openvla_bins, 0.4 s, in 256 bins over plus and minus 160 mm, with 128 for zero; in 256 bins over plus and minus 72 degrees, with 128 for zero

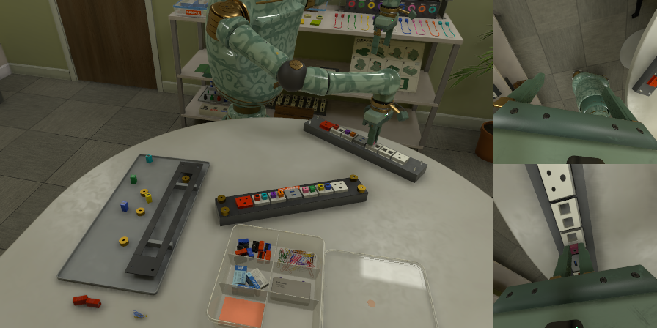R 424 -81 1276, -1 80 60, -70 43 -57, 14. L 528 -462 1490, -1 80 61, -63 47 -62, 110. Base. Camera 763, 1 -80 -61

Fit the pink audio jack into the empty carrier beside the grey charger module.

128 127 127 128 128 128 16 128 128 128 128 128 128 255 128 128 128
